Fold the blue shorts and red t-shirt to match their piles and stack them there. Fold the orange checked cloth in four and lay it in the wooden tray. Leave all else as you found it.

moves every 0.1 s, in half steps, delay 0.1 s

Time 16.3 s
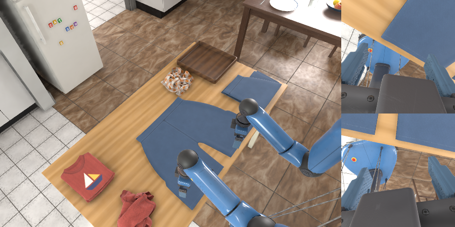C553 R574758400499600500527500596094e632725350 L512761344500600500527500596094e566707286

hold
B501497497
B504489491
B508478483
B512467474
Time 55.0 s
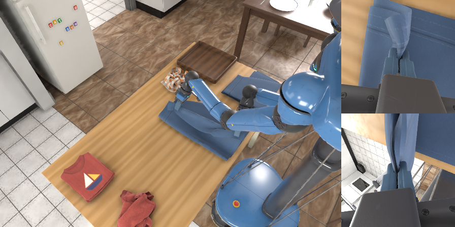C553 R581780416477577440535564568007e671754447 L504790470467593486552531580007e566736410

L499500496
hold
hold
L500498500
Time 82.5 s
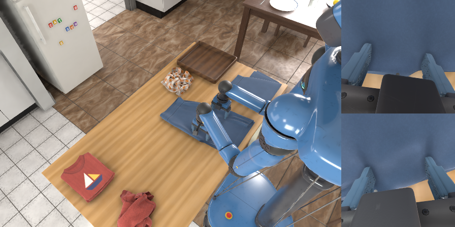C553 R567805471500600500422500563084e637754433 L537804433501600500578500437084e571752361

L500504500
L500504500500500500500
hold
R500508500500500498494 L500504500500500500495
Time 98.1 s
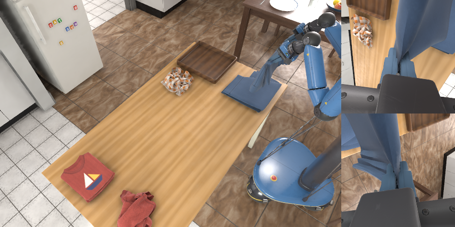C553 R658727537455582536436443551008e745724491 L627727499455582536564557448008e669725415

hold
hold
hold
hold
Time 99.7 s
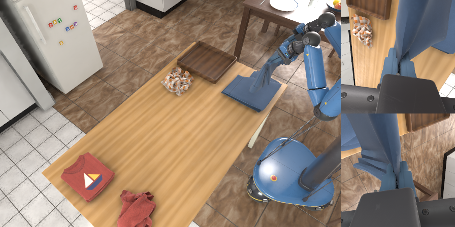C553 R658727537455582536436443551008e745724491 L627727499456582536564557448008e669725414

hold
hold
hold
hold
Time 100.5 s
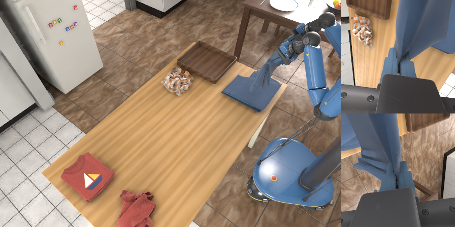C553 R658727537455582536436443551008e745724491 L627727499456582536564557448008e669725414

hold
hold
hold
hold
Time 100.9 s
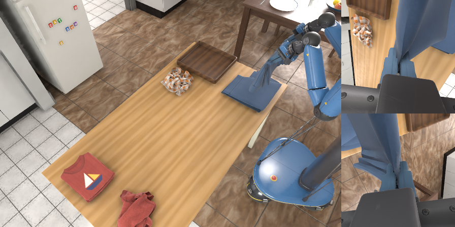C553 R658727537455582536436443551008e745724491 L627727499456582536564557448008e669725414

R498498500 L498498500
R489498505 L489500505
R476500511 L476500511
R461500519 L461498519
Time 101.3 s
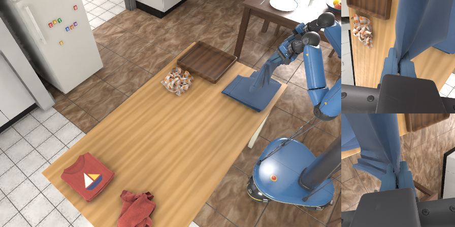C553 R657727537455582536436443551008e743725492 L626727499455582536564557448008e669725415

R450500523 L450498523
R446500525 L444500524
R446500525 L446500525
R448500525 L450500523
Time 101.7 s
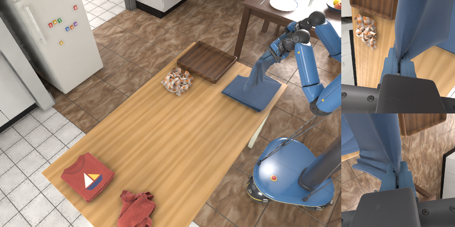C553 R646727542456582536436443551008e733725496 L616727504456582535564557448008e665724422

R452500525 L450498523
R452500523 L450498525502500502500
R452500525 L452500525
R452500527 L454502526
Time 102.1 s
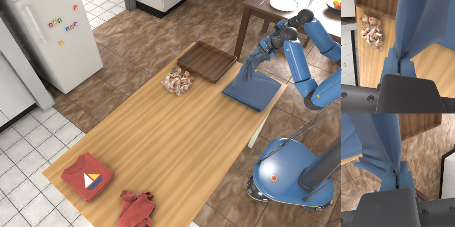C553 R635728548456582536436443551008e722723501 L604727510456582536564557448008e660722429

R454502528 L452502525
R454504526 L454502528
R456504526 L454504528
R456510528 L456510526
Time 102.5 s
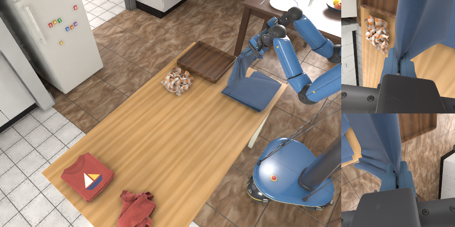C553 R624729554456582536436443551008e713721505 L593729516455582536564557448008e655720435

R456516528 L456516526
R458520528 L458520528
R460522527 L458522526
R467518521 L467518521
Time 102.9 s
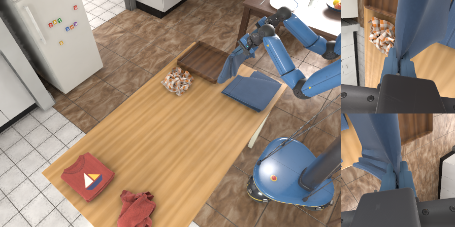C553 R614732561456582536436443551008e705718509 L583732523455582536564557448008e650717441

R478512515 L478512515
R491506507 L491506507
hold
L502496498
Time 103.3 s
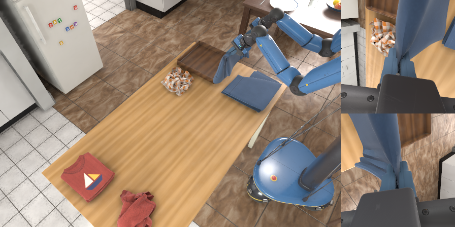C553 R608736564456582536436443551008e702716511 L577736527455582536564557448008e647715444

hold
R500498500
hold
hold
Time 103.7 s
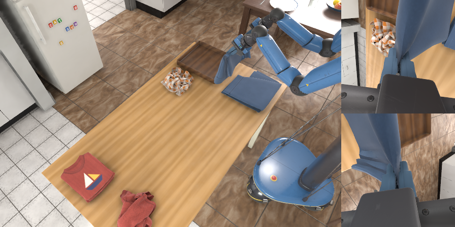C553 R608736564455582536436443551008e702716511 L578736526455582536564557448008e647715444

L500496498
L500496498
hold
hold
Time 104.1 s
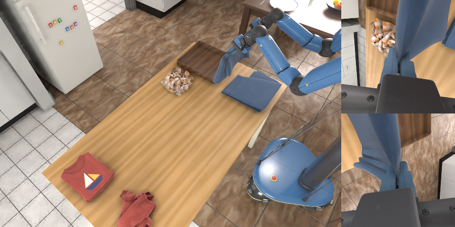C553 R608736564455582536436443551008e702716511 L577736526455582536564557448008e647715444

hold
hold
hold
R507504493 L507504493
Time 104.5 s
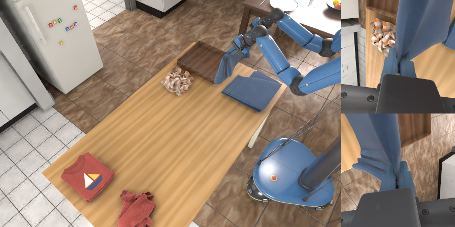C553 R608736564455582536436443551008e702716511 L577736526455582536564557448008e647715444

R514510488502502502500 L514510488502500502500
R521516483 L521518481
R527520478502500502500 L526524475502500502500
R530524476502500502500 L528524476504500503500
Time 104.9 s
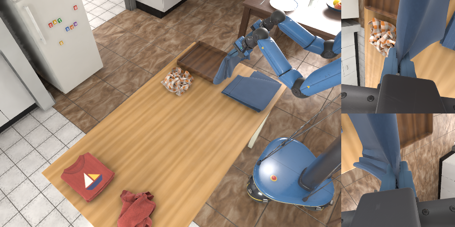C553 R611738562455582537437442552008e705718509 L580738524455581536563558449008e649717440

R528526476504500503500 L527524478504500503500
R527526478504500503500 L527526478502500502500
R527526478501500504500 L527526478501500504500
R527526478501500504500 L527528478503500505500
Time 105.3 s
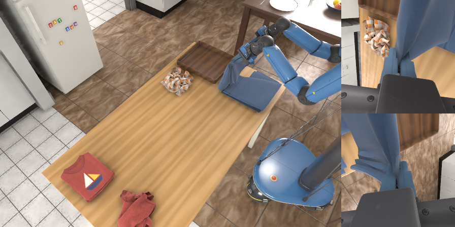C553 R617744557454580538438440551008e714721504 L586744519454580538562560450008e655721433

R529526478503500505500 L527526478503500505500
R529526478504500503500 L527526478503500505500
R527526478504500503500 L527526478
R527526480503500505500 L527528478504500503500
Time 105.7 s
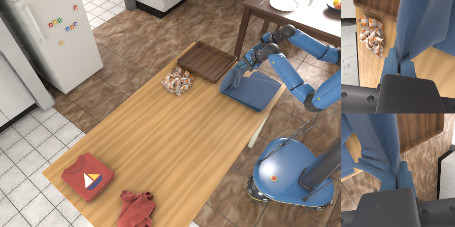C553 R623750552452578539439438550008e723724500 L592751514451578540560563451008e661723424

R527528480503500505500 L527528478503500505500
R525526479503500505500 L527526478503500505500
R525526479503500505500 L525526479503500505500
R527528480505500505500 L525528479503500505500
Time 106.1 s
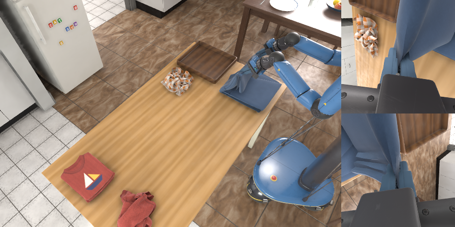C553 R629757547449576541441435548008e733725496 L598757509449576541559565453008e667725416

R527528478505500505500 L527528478503500505500
R527528478503500505500 L527526478505500507500
R527526480503500507500 L525526479505500507500
R520522485503500505500 L521522483
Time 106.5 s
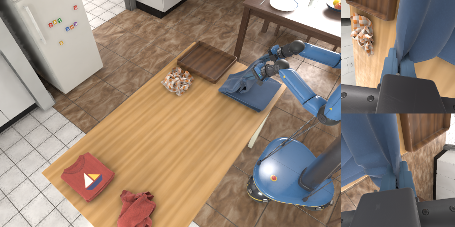C553 R635763542447573543444431546008e742725493 L604763504446572543556569455008e671725407

R514516490504500503500 L514516488502500502500
R507508495 L507508495
hold
R500500500
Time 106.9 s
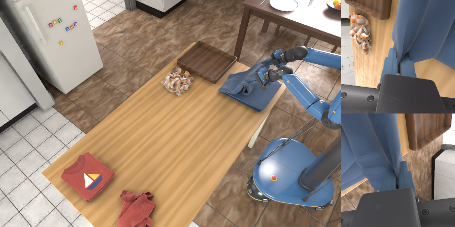C553 R638767540445571545445429545008e747724491 L607767502445571544555571456008e673724403

hold
hold
hold
hold
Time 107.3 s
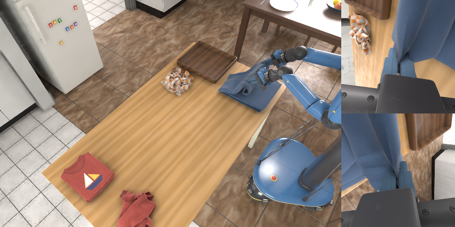C553 R638767540445571545445429545008e747724491 L607767502445571544555571456008e673724403

R502498502
hold
hold
hold
hold
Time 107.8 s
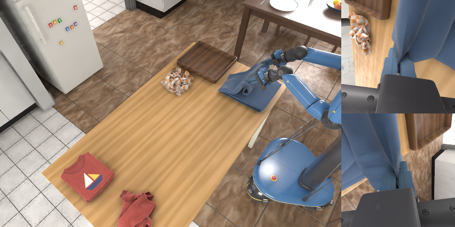C553 R638767540445571545445429545008e747724491 L607767502445571544555571456008e673724403

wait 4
R505506497502500502500 L505504495502500502500
R511512492501500504500 L509512491503500505500
R516518486503500505500 L516518486503500505500
R521524483505500505500 L521522483503500505500
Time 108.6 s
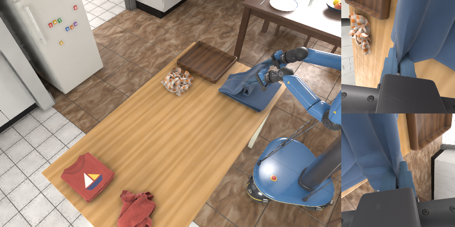C553 R639768539444570545446428544008e749724491 L608768501444570545554572456008e674724401

R523526481505500505500 L523528481505500505500
R523526481503500507500 L523528483505500507500
R523528483503500507500 L521526481503500507500
R521528483505500505500 L521526483503500505500
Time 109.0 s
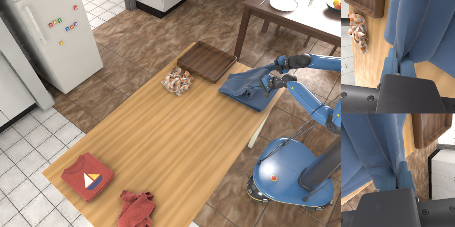C553 R644774535442566547449425542008e755723490 L613774497441566547551575459008e676723395

R521526481505498505500 L523526483505500505500
R523526483503498507500 L523526481505500505500
R523526483503500507500 L523528481505500505500
R523526481505500505500 L521526483505500507500
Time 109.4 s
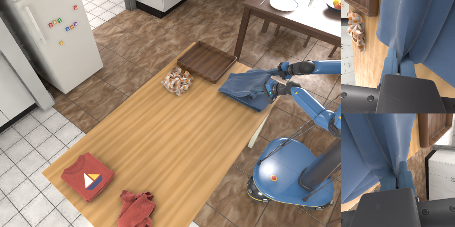C553 R649780531439562549452422539008e761722491 L618780493439562549549578461008e676722390

R523528481505500505500 L521526481503500507500
R523528483503500505500 L523528481503500505500
R521526483503500505500 L523528483505500505500
R523526483505500507500 L521526483505500505500
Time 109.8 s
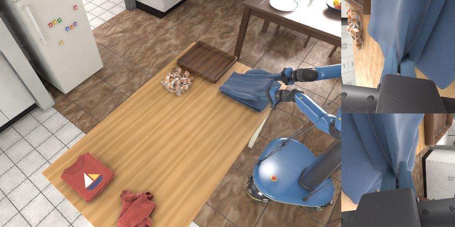C553 R654787527437558551455419537008e764721493 L623787489437558551545581464008e675722387

R523526483505500507500 L521526481503500505500
R523526483503500505500 L521526481503502505500
R518520486501500504500 L518520484503500505500
R512514490502500502500 L514516490501500504500
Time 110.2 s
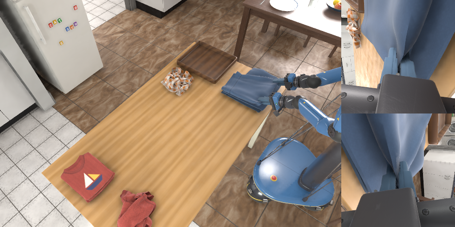C553 R659793523434554553458416534008e766720496 L628792485435554553542584466008e672721385

R507510497502500500500 L505508495
L500502498
hold
R500500500
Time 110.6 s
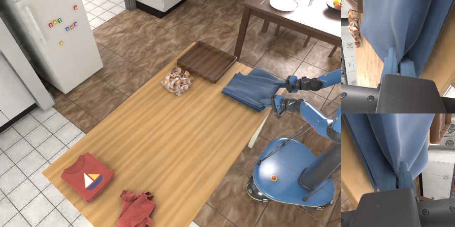C553 R660795522433553553459415533008e766720497 L630794484434552554540585467008e671721384

R500500500500500500510 L498502500498500498510
R495494503500502498500 L496498501
R493488507500502498532 L493490503498498498532
R493482507498500498500 L493484505496498497500
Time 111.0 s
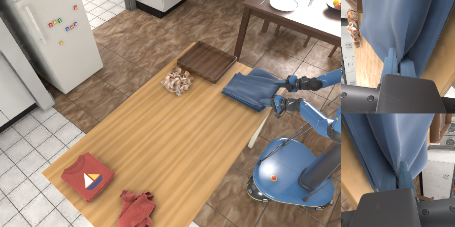C553 R660794522434553553459415534014e766720497 L629794484434553554541585467008e671721384

R495478503499500496522 L495480503497500495529
R503482496499500496500 L502480498497500495500
R509484491497500495500 L509484491497500495500
R518486486497500495500 L518486486497500495500
